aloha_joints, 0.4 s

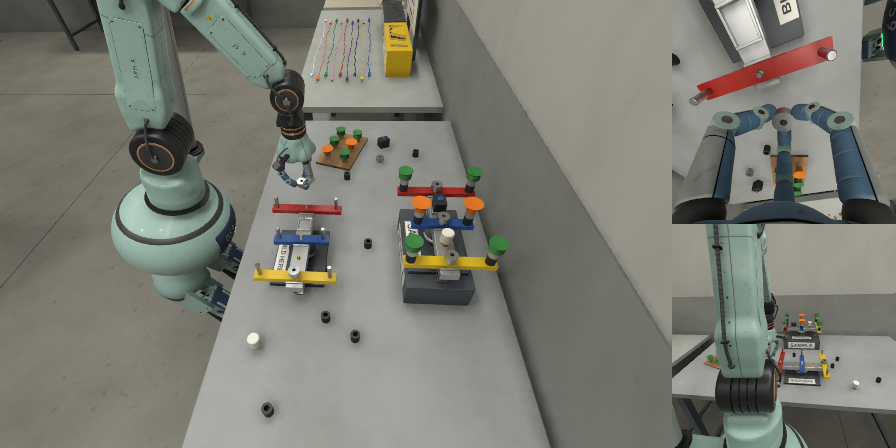R joints -6 -3 137 0 36 -125, 283 35 130, 1 1 -100, -67 75 0, 21, tips 0 -18 147, 16 9 146, -16 10 146. Torso joints 246. Base. Camera 451 -675 723, -8 68 -73, 100 8 -3
[-0.108, -0.050, 2.396, -0.008, 0.626, -2.187, 0.15, 0.000, -0.018, 0.147, 0.016, 0.009, 0.146, -0.016, 0.010, 0.146, 0.246, 0.000, 0.000, 0.000]

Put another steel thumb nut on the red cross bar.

[0.037, 0.003, 2.361, 0.023, 0.608, -2.761, 0.04, 0.000, -0.009, 0.143, 0.005, 0.003, 0.140, -0.004, 0.002, 0.140, 0.246, 0.000, 0.000, 0.000]
